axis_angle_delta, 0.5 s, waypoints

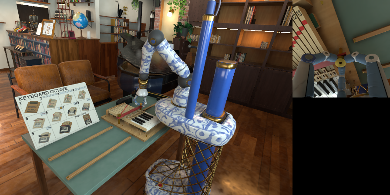R 376 59 78, 1 0 -100, -77 -64 0, 19, tips 0 -19 132, 13 9 132, -15 10 132. Base. Camera -363 1015 650, 54 -75 -38, -79 -61 8

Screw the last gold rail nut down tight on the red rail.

position: -0.1 0.3 0.0; rotation: 0.00 0.00 -1.00 66.9; gripper: 0.4; thumb: 0.0 0.8 -0.5; index: -1.1 -0.7 -0.8; middle: 1.0 -1.0 -0.9
